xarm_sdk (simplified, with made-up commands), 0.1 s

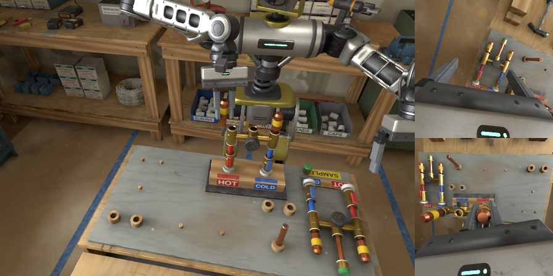R 444 -145 303, 37 8 -93, 21 -98 0, 24. L 546 272 264, 36 4 -93, 10 -99 0, 110. Base. Camera 1016 -125 739, -73 -8 -67, -12 99 0
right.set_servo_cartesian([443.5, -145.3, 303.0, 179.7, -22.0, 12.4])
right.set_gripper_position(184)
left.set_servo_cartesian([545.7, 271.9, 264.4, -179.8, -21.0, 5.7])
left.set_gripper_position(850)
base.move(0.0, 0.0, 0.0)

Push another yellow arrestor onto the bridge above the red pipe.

right.set_servo_cartesian([424.5, -120.6, 303.0, 179.7, -22.0, 15.4])
right.set_gripper_position(107)
base.move(-0.1, -0.1, 0.0)
